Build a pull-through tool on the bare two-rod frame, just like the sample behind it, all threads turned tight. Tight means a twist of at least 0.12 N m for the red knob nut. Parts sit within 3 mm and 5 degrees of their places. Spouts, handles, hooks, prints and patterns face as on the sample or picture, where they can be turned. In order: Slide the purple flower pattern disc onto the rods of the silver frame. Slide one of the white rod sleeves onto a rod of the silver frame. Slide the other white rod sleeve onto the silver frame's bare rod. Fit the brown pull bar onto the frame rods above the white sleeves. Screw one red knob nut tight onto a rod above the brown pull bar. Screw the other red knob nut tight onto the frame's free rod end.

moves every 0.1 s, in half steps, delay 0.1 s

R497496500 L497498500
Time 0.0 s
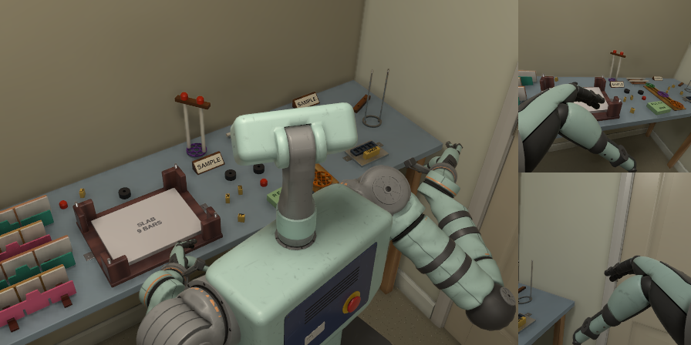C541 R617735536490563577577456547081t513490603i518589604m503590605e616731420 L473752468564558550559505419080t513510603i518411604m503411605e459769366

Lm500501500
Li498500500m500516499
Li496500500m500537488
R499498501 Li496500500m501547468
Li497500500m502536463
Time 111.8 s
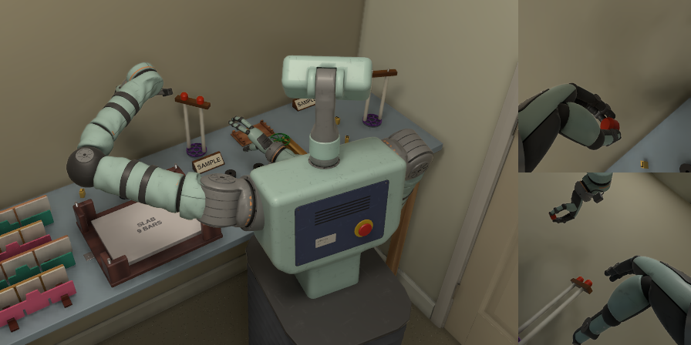C541 R490761593434539564462409517081t513490603i518589604m503590605e596792549 L412734585475597500559516421015t513476604i520450605m505447605e410709496

L523492506
L507496502499500499500
hold
hold
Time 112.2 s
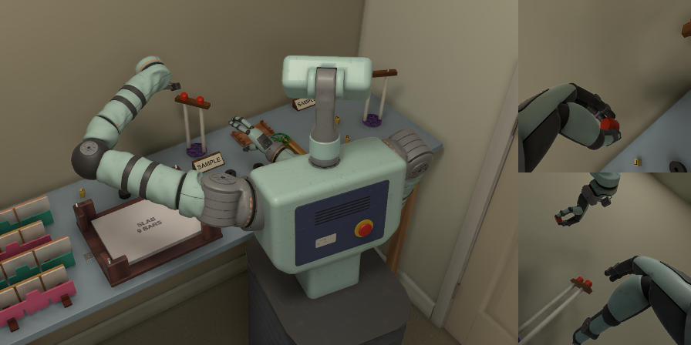C541 R490761593434539564462409517081t513490603i518589604m503590605e596792549 L416733587477597498560512421015t513476604i520450605m505447605e412708501

hold
hold
L503496497 B501499497
B503496490
B505491479
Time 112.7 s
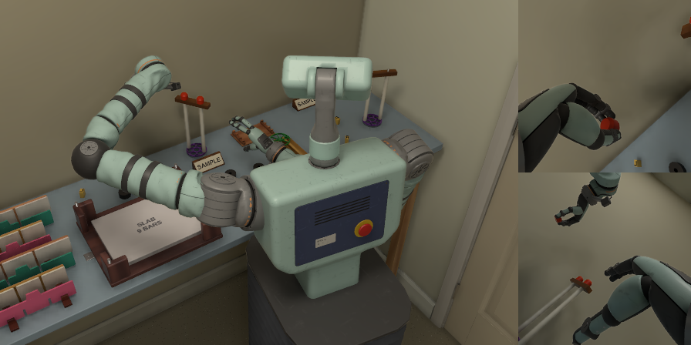C541 R491761593435539565462409517081t513490603i518589604m503590605e596792549 L417733588477597498559512420015t513476604i520450605m505447605e412708502

B507486467
B510482456
B512478447
B514474439
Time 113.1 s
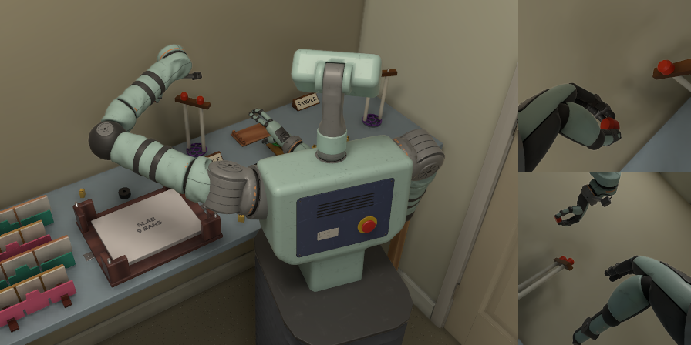C541 R508761604442539572464409521081t513490603i518589604m503590605e606792549 L434733607477597500550512414015t513476604i520450605m505447605e418708519

B515472432
B516470427
B517468424
B517467422
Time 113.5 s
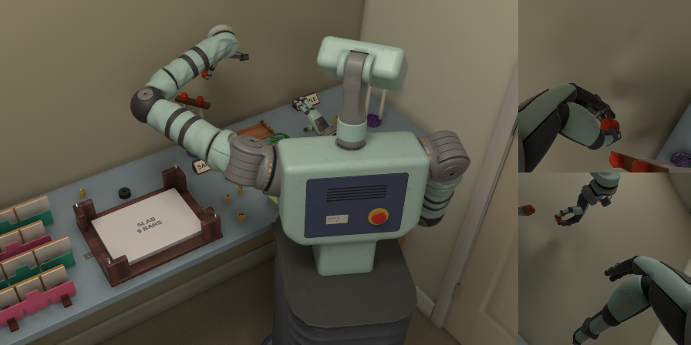C541 R543761620459539582470409528081t513490603i518589604m503590605e626792545 L470733639477597505531512406015t513476604i520450605m505447605e436708554

B517468422
B517469425
B516470429
B514472434
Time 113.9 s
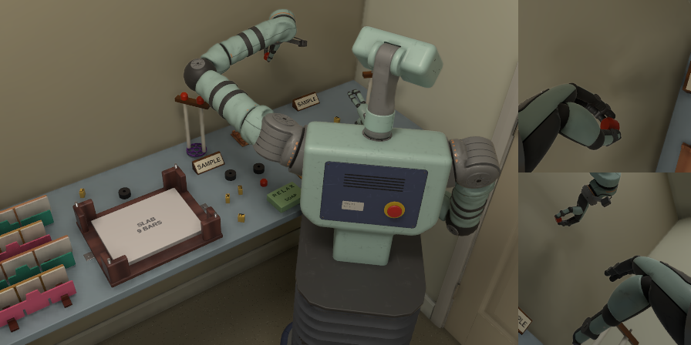C541 R585761629479539590477409534081t513490603i518589604m503590605e648792537 L519733663479597510508512401015t513476604i520450605m505447605e465708590

B513476441
B511479450
B509483460
Lt502486496i499505498 B507488470
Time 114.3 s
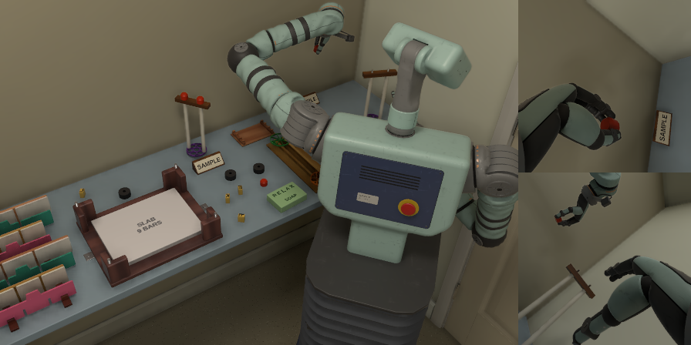C541 R616761628494539592483409538081t513490603i518589604m503590605e664792526 L557733674481597514491512401015t513476604i520450605m505447605e493708611

B505493481
B502497492
hold
hold
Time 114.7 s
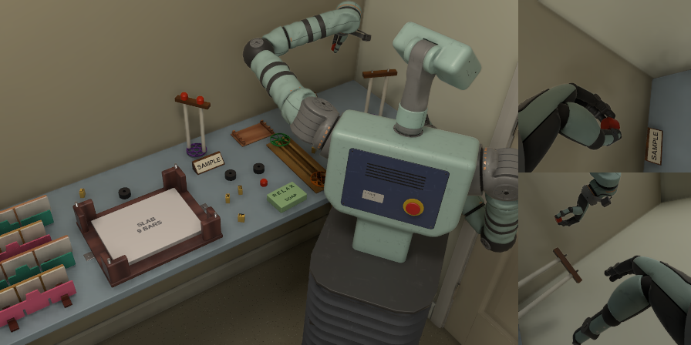C541 R625761627499539592485409539081t513490603i518589604m503590605e668792522 L568733676482597515486512402015t513476604i520450605m505447605e504708618

hold
hold
hold
Rm500499500
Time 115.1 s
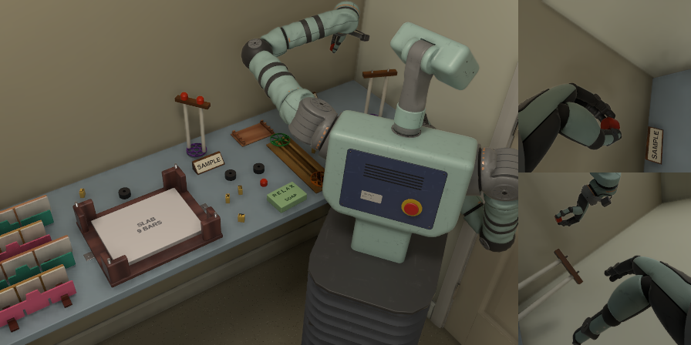C541 R624761627499539592485409539081t513490603i518589604m503590605e668792522 L567733675482597515486512402015t513476604i520450605m505447605e504708618

Ri498500500m500487500
Ri497500500m500460488
Ri496500500m501453471
Ri497500500m502464460
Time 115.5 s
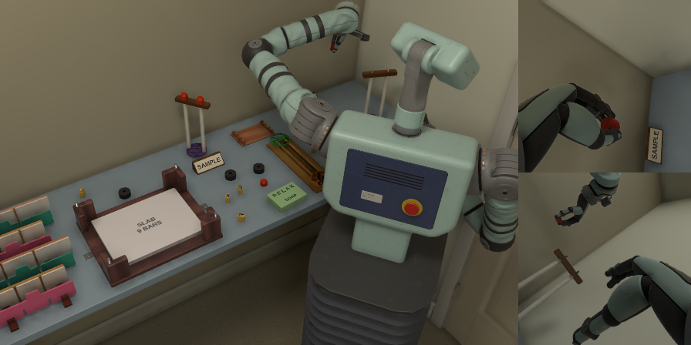C541 R624761627499539592485409539073t513490603i516589604m503562600e668792522 L567733675482597515486512402015t513476604i520450605m505447605e504708618

Rm502484469
Ri499500500
Rm500499494
hold
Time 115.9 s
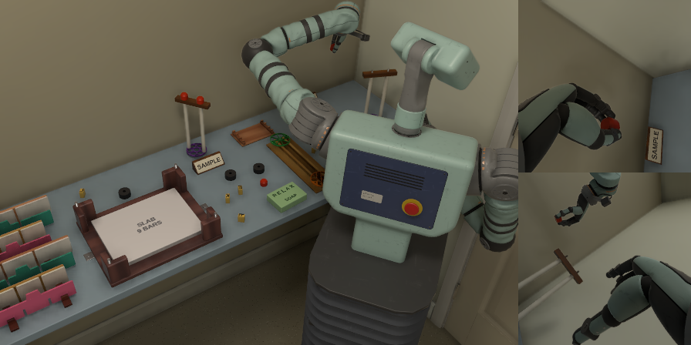C541 R624761627499539592485409539061t513490603i513589604m505537564e668792522 L567733676482597515486512402015t513476604i520450605m505447605e504708618

R500498497500500497500t500505501i500495501m500500499 L511496492499500499500
R500502497497502491500t500511501i500489501 L531496486496498499500
R503504497495502483500t500512501i500489501 L554498481493496496500
R503508497493502476500t500513500i500488500 L577500476487494493500
